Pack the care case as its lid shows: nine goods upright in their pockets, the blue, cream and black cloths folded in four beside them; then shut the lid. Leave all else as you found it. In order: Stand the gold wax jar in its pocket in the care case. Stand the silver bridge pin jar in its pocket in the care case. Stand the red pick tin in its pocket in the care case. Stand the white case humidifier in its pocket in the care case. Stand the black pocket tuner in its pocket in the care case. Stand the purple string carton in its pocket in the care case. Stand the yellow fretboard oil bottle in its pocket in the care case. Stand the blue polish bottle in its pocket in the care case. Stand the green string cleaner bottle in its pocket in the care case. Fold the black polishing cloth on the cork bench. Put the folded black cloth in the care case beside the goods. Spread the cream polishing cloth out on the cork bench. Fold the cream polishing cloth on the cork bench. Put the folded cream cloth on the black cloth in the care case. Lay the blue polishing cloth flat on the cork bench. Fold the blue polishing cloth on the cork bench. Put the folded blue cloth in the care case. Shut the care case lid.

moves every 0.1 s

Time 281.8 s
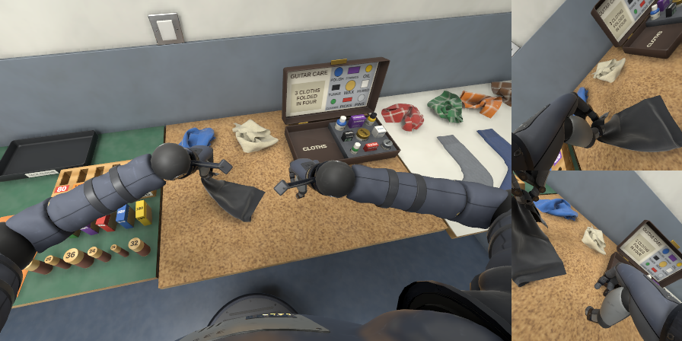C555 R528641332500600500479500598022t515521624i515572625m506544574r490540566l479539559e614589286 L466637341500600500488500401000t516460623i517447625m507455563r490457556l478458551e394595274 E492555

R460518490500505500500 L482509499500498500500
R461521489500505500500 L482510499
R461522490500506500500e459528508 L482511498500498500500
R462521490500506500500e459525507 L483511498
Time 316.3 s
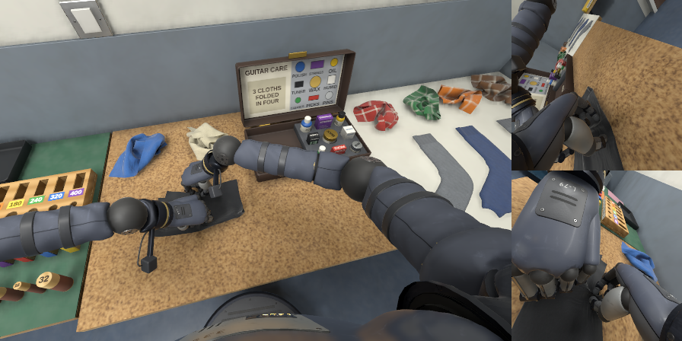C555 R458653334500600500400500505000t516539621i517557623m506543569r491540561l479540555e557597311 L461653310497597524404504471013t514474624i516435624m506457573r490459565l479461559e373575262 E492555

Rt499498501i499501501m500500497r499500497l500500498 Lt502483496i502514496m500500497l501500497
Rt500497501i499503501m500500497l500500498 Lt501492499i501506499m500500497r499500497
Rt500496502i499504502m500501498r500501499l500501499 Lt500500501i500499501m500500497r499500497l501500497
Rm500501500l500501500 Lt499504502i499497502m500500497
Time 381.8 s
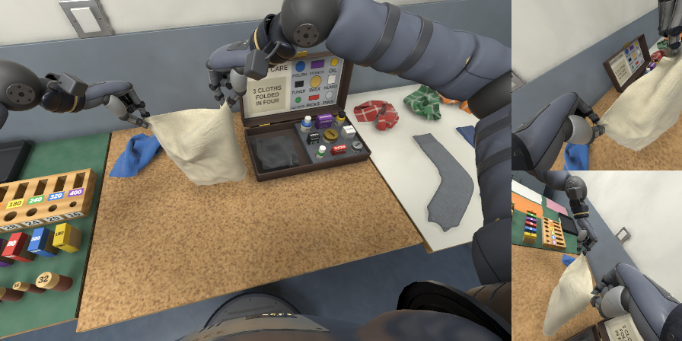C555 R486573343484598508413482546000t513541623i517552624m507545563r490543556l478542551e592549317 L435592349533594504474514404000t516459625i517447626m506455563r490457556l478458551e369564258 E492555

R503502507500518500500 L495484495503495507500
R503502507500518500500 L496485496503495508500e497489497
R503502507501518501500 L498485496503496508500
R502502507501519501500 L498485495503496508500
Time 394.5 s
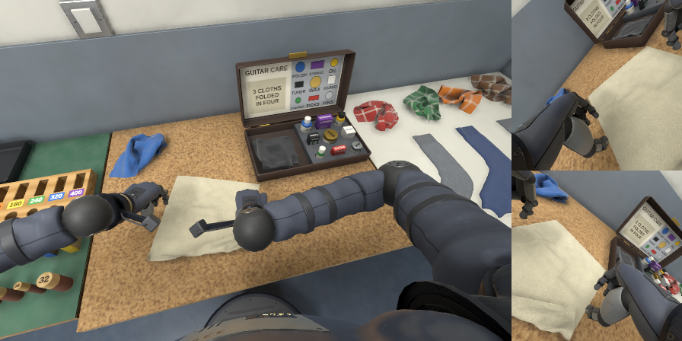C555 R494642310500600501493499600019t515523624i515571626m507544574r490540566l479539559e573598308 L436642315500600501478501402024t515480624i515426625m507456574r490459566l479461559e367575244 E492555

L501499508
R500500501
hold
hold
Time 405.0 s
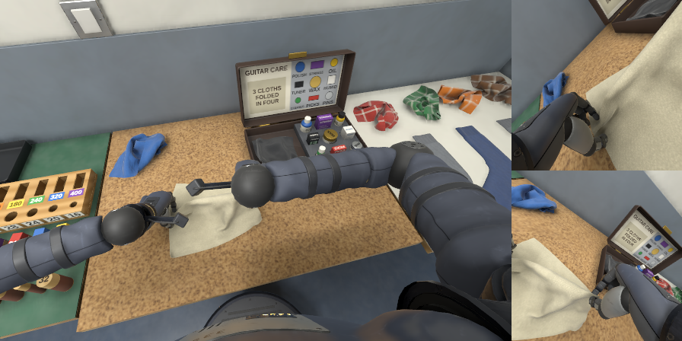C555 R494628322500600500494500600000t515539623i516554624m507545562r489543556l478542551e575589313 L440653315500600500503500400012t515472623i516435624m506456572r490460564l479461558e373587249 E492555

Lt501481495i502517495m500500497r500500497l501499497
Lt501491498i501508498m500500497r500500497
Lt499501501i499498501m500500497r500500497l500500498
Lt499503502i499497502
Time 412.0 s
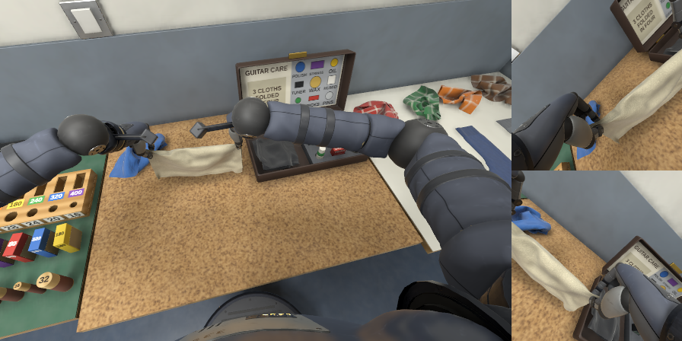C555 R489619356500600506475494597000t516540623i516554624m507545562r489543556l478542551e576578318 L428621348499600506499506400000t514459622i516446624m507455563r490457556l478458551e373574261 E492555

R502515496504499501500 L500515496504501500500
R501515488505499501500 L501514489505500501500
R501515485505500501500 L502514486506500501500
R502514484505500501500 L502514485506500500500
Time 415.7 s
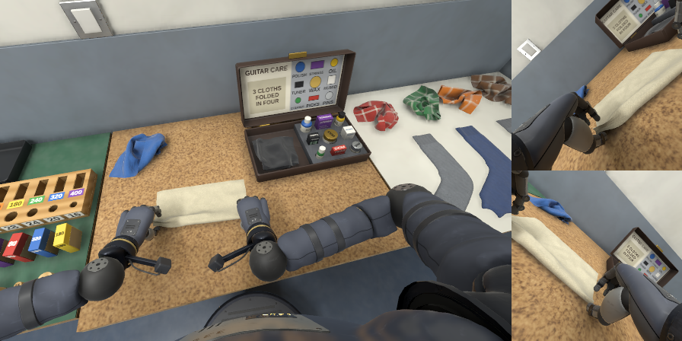C555 R494649315496593537474463589015t515526624i515568625m506544574r490540566l479539559e580605299 L432649309495593537497537407014t515474624i516433626m506456574r490459565l478461559e369583230 E492555

Lr500501501
hold
L500500500
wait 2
R500493499498498499500t500499500i499501500 L500493499498502500500t500502500i499499500
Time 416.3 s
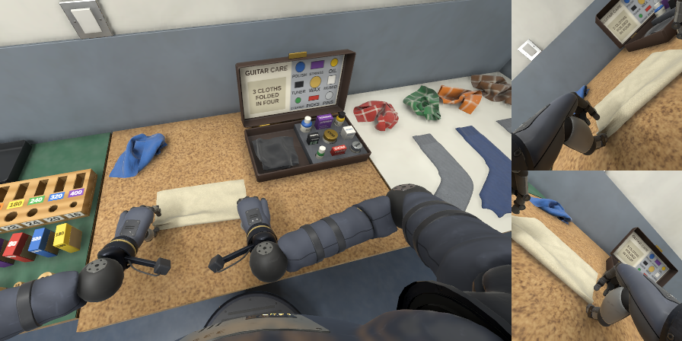C555 R494649315496593537474464590017t515524624i516569625m506544574r490540566l479539559e580606299 L432649309496593537497536407017t515475624i516431626m506456574r490460566l478461559e368583230 E492555

R501485499495496498500t500497500i499504500 L500486498495504501500t500503500i499497500
R502478500492493497500e508482513 L500478498492507502500t500503500
R502475502491491496500t500496500i500504500e510477516 L500475498490510502500t500503500i500497500
R501479508491488496500i500502500 L501479500492512502500t500503500i500498500
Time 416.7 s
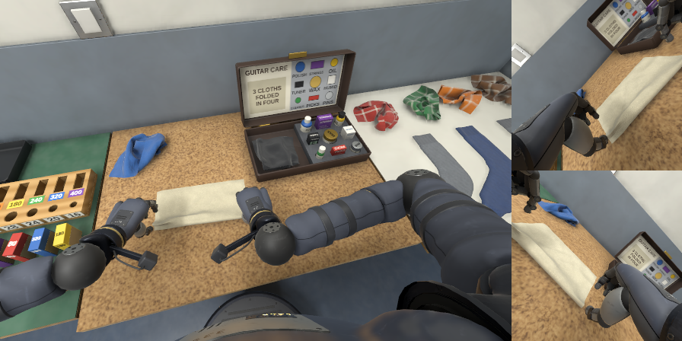C555 R495640315497597526463475589023t515521624i515573625m506544574r490540566l479539559e583599304 L432640308497596526485525404022t515479624i515428626m506456574r490460566l478461559e365574230 E492555

R500486514492486497500t500497500i500502500 L502486503494513502500i500498500
R500489518492486497500 L502489505495514502500t500502500i500498500
R500490519492486497500t500498500i500502500 L502489505496514502500t500503500i500497500
R499490519493486498500t500498500 L502490505496514502500
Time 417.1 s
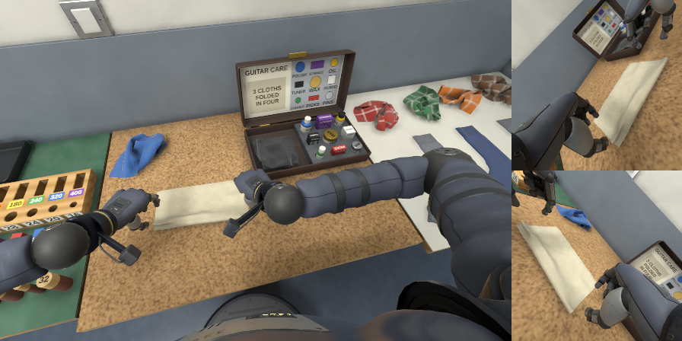C555 R495635322497599514444487582026t515518624i515575625m506544574r490540566l479539559e590588308 L433635309498598520466518408026t515482624i515425626m506456574r490460566l478461559e364568231 E492555

R499489518493486498500t500497500i500503500 L502490505496514502500t500503500i500498500
R500489518493486497500i500502500 L502490505496514502500i500498500
R500490518493486497500i500502500e505471509 L502490505497513502500t500502500
R500492515494489498500 L502492504497511502500
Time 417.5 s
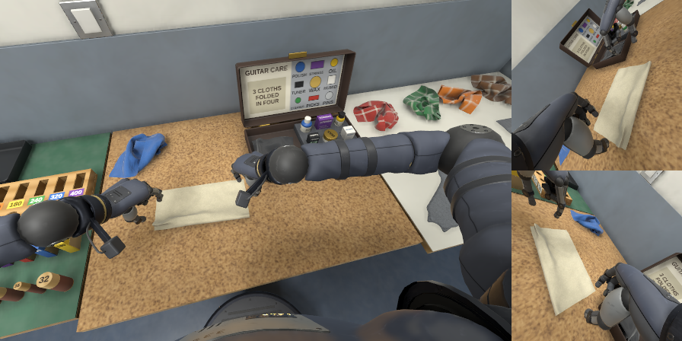C555 R495631329500600503428497569030t515516624i515578625m506544574r490540566l479539559e593576311 L434631312498599515448512416030t514484624i515423626m506456574r490460566l478461559e363565233 E492555

R499494511495492499500 L501494503498508501500
R500496505 L501497501499505500500
R500498501
hold
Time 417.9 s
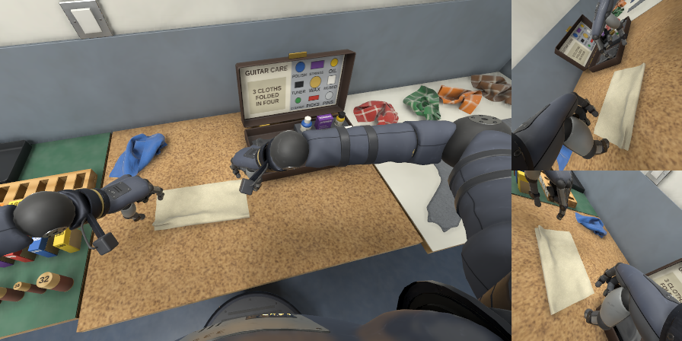C555 R495630331500600500424500565030t515516624i515578625m506544574r490540566l479539559e594572313 L434630312499599514442511419030t514484624i515422626m506456574r490460566l478461559e363564234 E492555

hold
R495502502500496500500 L506502500500503501500
R489503505500492500500t500499500i500501500 L512504501501508502500t501501500i500499500
R482505507500488500500 L519506502502513503500
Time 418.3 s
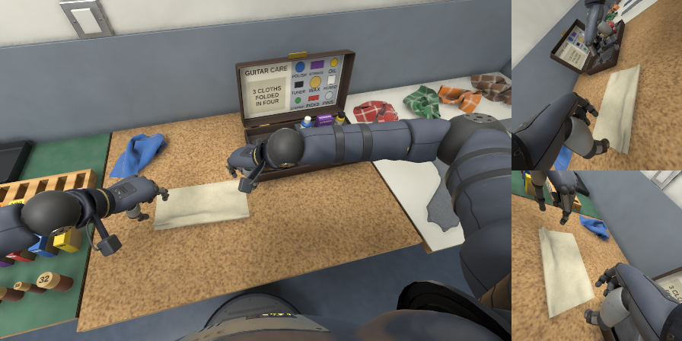C555 R491630332500600500420500559030t515516624i515579625m506544574r490540566l479539559e592572314 L437631312498599515436510424031t515485624i515422626m506456574r490460566l478461559e363565236 E492555

R477507509500485500500t500498500i500501500 L524507502502516503500i500498500
R474508510500483500500 L527508501502517503500t500501500e506511523
R474507510500483500500i500501500 L528509501502518504500e507510526
R475506510500483500500 L527509501503518504500t500501500
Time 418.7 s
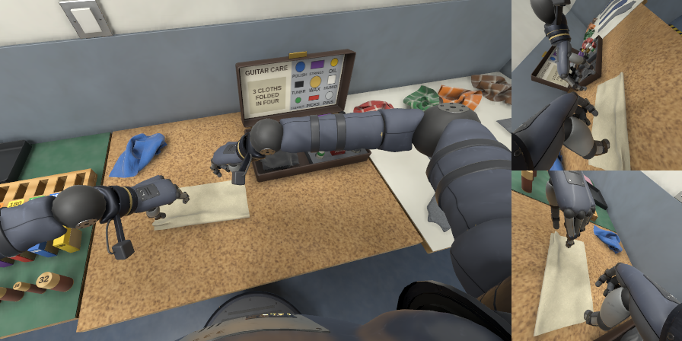C555 R481634336501600500408501538032t514514624i515579625m506544574r490540566l479539559e583570318 L449634313497598519418508443032t515486624i515420626m506456574r490460566l478461559e366570245 E492555

R475507510500483501500i500501500 L527508501502518503500t500501500i500499500
R474508509500485501500 L524509501502516503500t500501500
R475510505500486501500t500499500i500501500e472501506 L520510502502513503500t500501500
R475513501500489500500 L515512502501510502500t500501500
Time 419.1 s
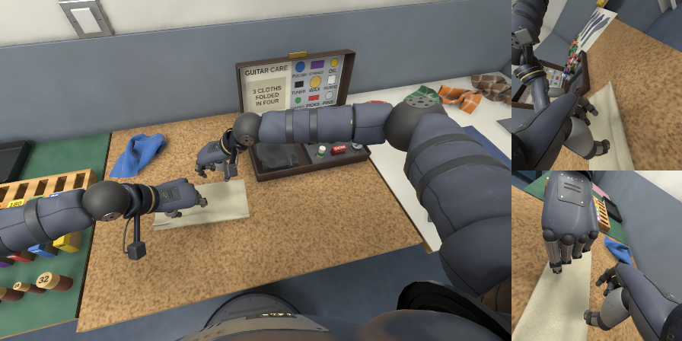C555 R470638339500600499401500517033t514514624i515580625m506544574r490540566l479539559e571570321 L458639314497597523408506462034t515487624i515420626m506456574r490460566l478461559e370574254 E492555

R476515499501492500500i500501500 L510513502501507501500t500501500i500499500
R476516496501493500500 L507514501501505501500
R477516497501493500500 L506515501501505501500
R483520497500495500500t501499500 L505519500
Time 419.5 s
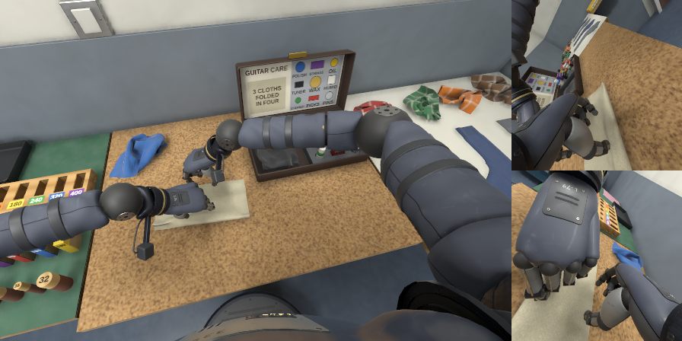C555 R460645338501600500400501507034t514513624i515581625m506544574r490540566l479539559e560575322 L461645315497597524405505470035t515487624i515419626m506456574r490460566l478461559e373578258 E492555

R490524499500497501500 L503523500500502500500
R497522499 L502521500
R500516500 L501516500
R500509500 L500508500
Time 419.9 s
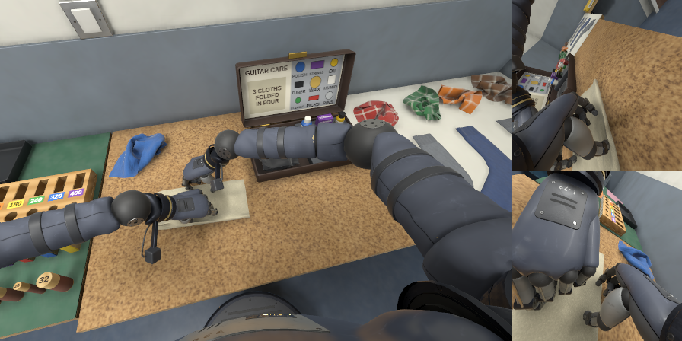C555 R458653338500600500400500505035t515512624i515581625m506544574r490540566l479539559e556580320 L462653315497597524404505471035t514487624i515419626m506456574r490460566l478461559e375582259 E492555

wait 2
L499502500500500500500t501501500
hold
Rt500501501 Lt502501500
Ri500500501 Lt501500500
Rt500508500i501493500m500500499r500500499 Lt502492500i501507499m500500499r500500499l501500500
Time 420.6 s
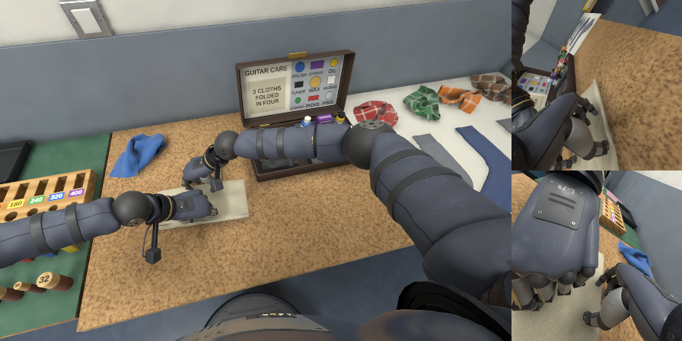C555 R458653339500600500400500505035t515512625i515580625m506544574r490540566l479539559e555581320 L462653315497597524404504471034t514487624i515419626m506456574r490460566l478461559e375582260 E492555

Rt501515498i502486498m500500497r500500497l500500498 Lt502485499i501515498m500500497r500500497l501500498
Rt501521496i502481496l501500497 Lt502479497i501519497
Rt501516497i501485497m500500497r500500497 Lm500500497r500500497l501500497
Rt500507499i500494499m500500497r500500497l501501497 Lt501492499i500506499m500500497r500500497
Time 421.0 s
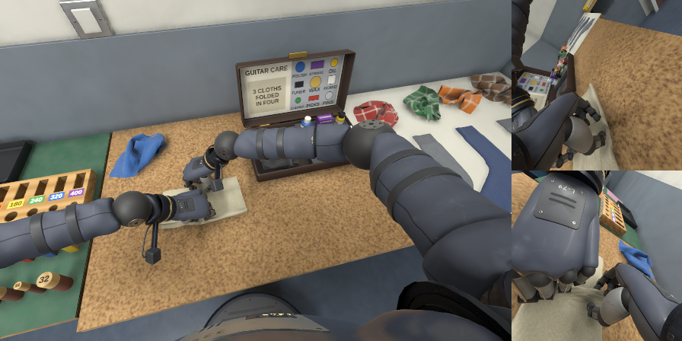C555 R458653338500600500400500505008t516530622i517562622m506544571r490540563l479539557e555581319 L462653315497597524404504471007t515469622i516437623m506457571r490460563l479461557e375582259 E492555

Rt499500501i499501501m500500497r500500497 Lt500499501i500501501m500500497r500500497l501500498
Rt499498502i499503502l500500498 Lt500502501i500499501l500500498
Rt499496502i499505502m500499500r500501500l501500500 Lt500505501i500496501m500501500r500499500l501500500
Rt499492502i499508502m500499503r500500502l500500502 Lt500509501i499492501m500500502r500500503l500500502
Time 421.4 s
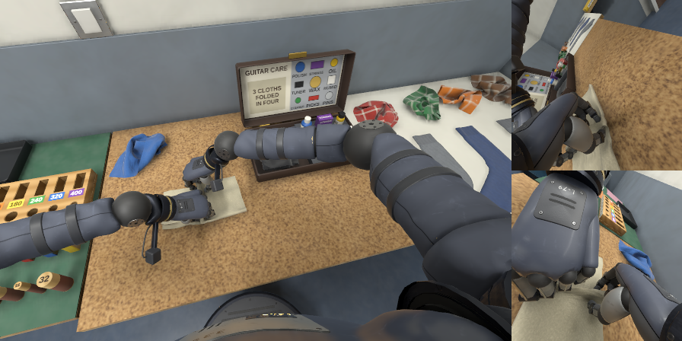C555 R458653338500600500400500505007t515531623i516563624m506543568r490540561l479539555e555581320 L462653315497597524404504471007t515468623i516437624m506457569r490460561l479460555e375582259 E492555

Rt499489501i499510501m500499504l500499503 Lt500511502i499490502m500499504r500500504
Rt500489501i499509501r500500502l500500502 Lt500511502i499492501m500499504r500500504
R501502500t500491501i499508501m500500502r500500502l500500502 Lt500510501m500500502l500500502
Rt501493501i500506501m500501502r500500502l500500502 Lt501508501m500500502
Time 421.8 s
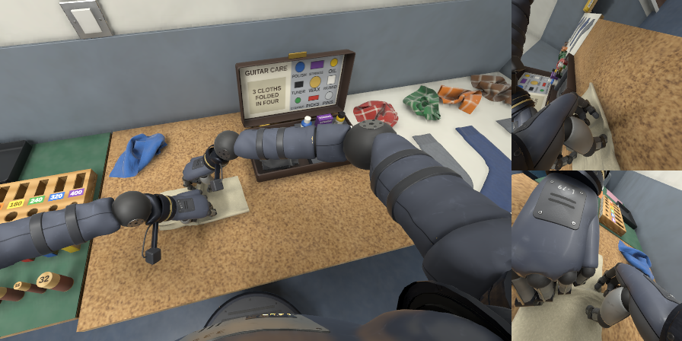C555 R458653338499600500400499505021t515521624i515573625m506542572r490540563l479539557e555581320 L462653315497597524404504471021t514478624i515426626m506456573r491460565l479460557e375582259 E492555

Rr500500502 Lt501507501l500500502
Rt501500500i500501500r500500502 Lt501501501i500501500
Rt500508499i500493499r500500501 Lt501493499i500507499
Rt501516497i501485497m500500498r500501498l500501498 Lt502485497i501513497m500500497r500500498l500500498
